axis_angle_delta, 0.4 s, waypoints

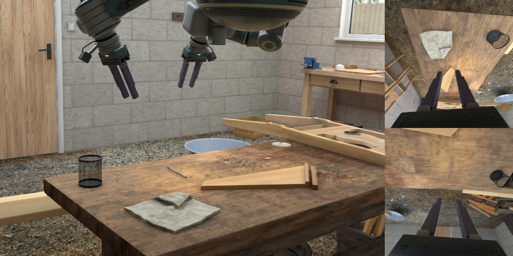R 419 -256 1065, 40 -12 -91, 29 96 0, 36. L 319 107 1069, -12 -40 -91, 99 -8 -9, 32. Camera -660 1008 1253, 62 -75 -20, -77 -64 4

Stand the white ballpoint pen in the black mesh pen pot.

right position: 0.0 0.0 -10.6
left position: 0.0 0.1 -10.6; rotation: 0.50 -0.38 0.78 0.1
